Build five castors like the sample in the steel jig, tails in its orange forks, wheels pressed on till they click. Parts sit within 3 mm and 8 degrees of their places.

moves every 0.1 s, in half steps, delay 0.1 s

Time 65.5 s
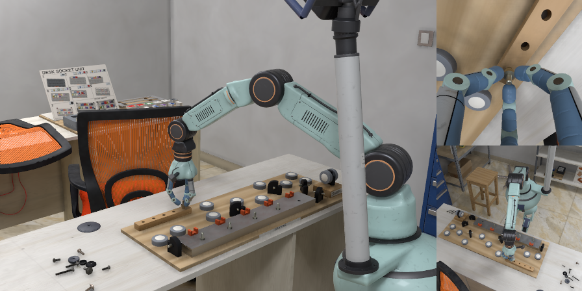C518 R475670639499600501434499575016t500484647i514508647m486508647e541566599

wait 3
Rt500505500i495498500m504498500
hold
Rt500506500i495497500m504498500
Rt500506500i495497500m505497500
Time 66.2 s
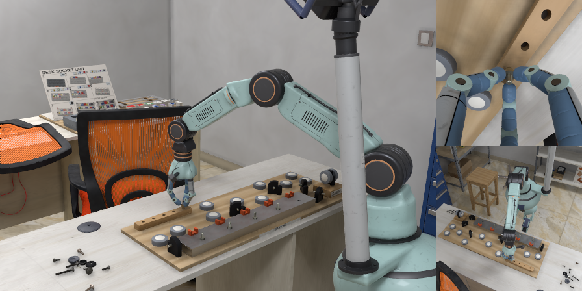C518 R475670639499600501434499575010t500487647i511507647m488507647e541566599

Rt500505500i495497500
Rt500501499i499499499m501499499
Rt500504497i495497496m505497496
Rt500506496i492495494m508496495
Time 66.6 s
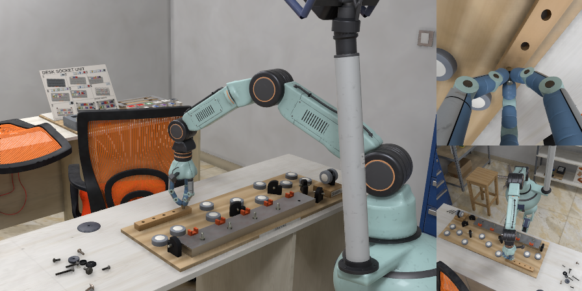C518 R475670639499600501434499575004t500491648i509505648m490506648e541566599

Ri492496496m507496496
Ri493496496
hold
hold
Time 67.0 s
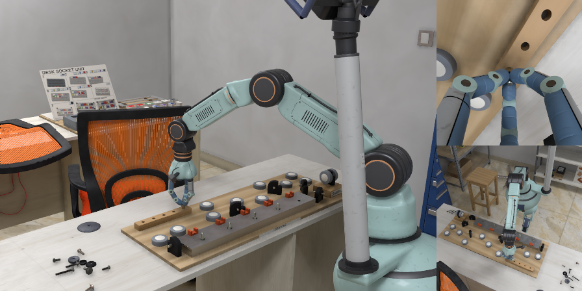C518 R475670639499600501434499575003t500491646i508505647m491505646e541566599

R500494500
R500484500
R500472500
R503462501
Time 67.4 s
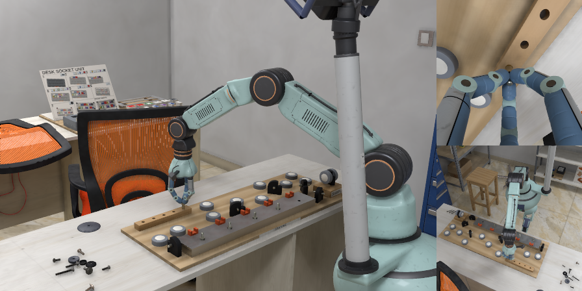C518 R475668639499600501434499575003t500491646i508505647m491505646e541565599

R512458502
R524458505
R547466508
R570480511
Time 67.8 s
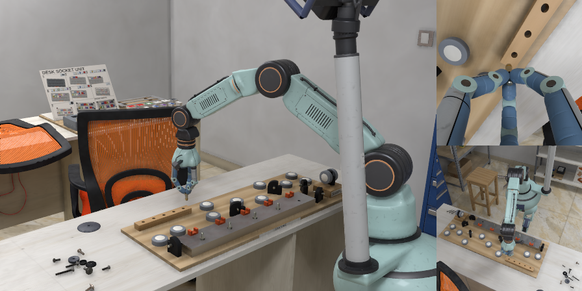C518 R479659640499600501434498575003t500491646i508505647m491505646e545559598

R591490515
R602498514
R609500516
R609500516
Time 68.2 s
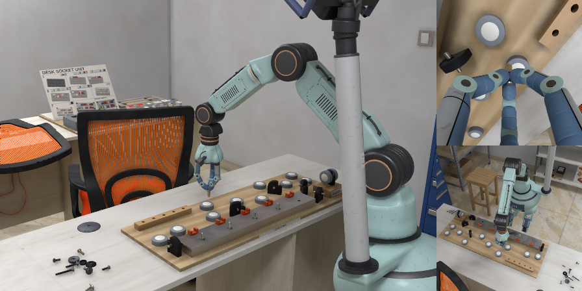C518 R503657643499600501434498575003t500491646i508505646m491505646e559545598

R608502516
R610502517
R608500516499500498500
R608500516
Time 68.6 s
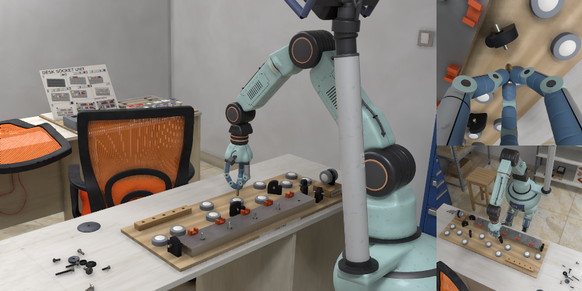C518 R524658647499600501434498575003t500491646i508505646m491505646e568539598

R608502516
R610502517
R609502516
R605502515
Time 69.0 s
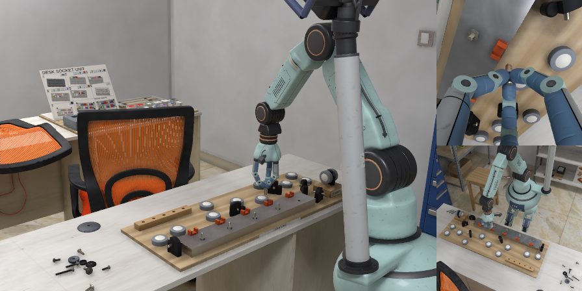C518 R548658651499600501434498575003t500491646i508505646m491505646e578534598

R603504516
R596508515
R575512511
R553518507
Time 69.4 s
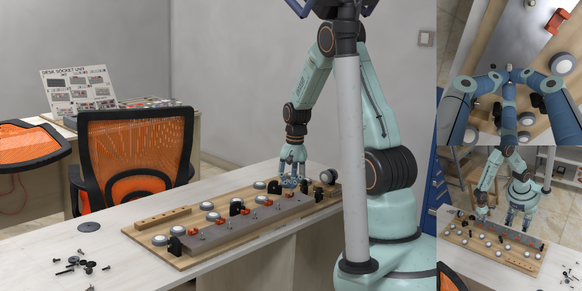C518 R570659654499600501434498575003t500491646i508505646m491505646e586531599

R530518504
R514514503
R503508501
hold
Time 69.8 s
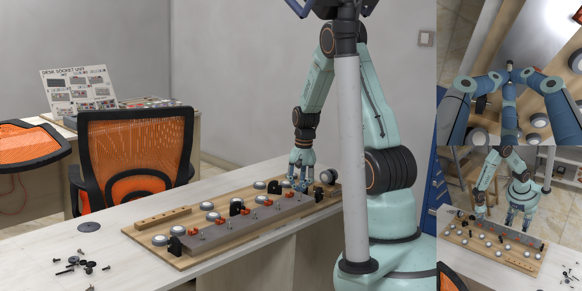C518 R576663655499600501434499575003t500491646i508505646m491505646e588532602

hold
hold
R500502500503500501500
R499506498506500504500
R499508498
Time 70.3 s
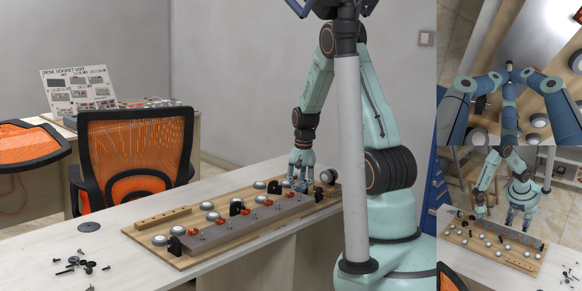C518 R576663655499600503434497575003t500491646i508505646m491505646e588532602

R499510498503500501500
R500512500
R500512500
R500510500
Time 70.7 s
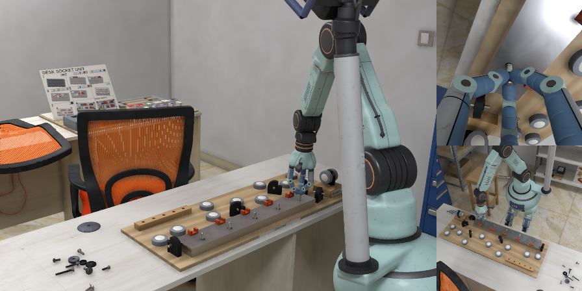C518 R576665654498600505434495575003t500491646i508505646m491505646e588533602

R500510500
R500512500
R500512500
R500510500
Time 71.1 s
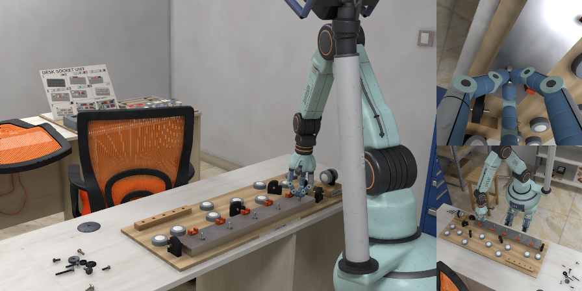C518 R576668654498600504434495575003t500491646i508505646m491505646e588534604

R500510500
R500508500
R500504500t500505498i492497496m508497496
hold
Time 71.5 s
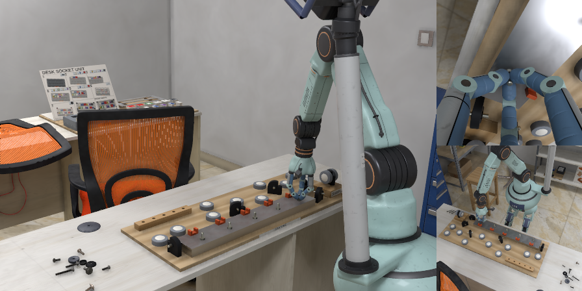C518 R576670655498600504434495575003t500491646i508505646m491505646e587535606

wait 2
Rt500503498i494497497m506497497
R500502500t500501499i498499499m502499499
Rt500499500i501501500m499501500
R500498500t500497500i503502500m497502500
